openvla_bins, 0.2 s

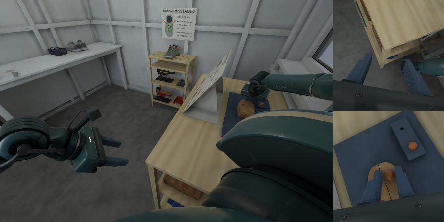R 480 -62 730, 37 33 86, 77 40 -49, 26. L -141 125 387, 54 38 76, 51 57 -65, 60. Base. Head -39 39. Camera 1230, 0 -78 -63

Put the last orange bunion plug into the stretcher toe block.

130 114 117 126 127 129 78 128 128 128 128 128 128 139 128 128 128 128 128
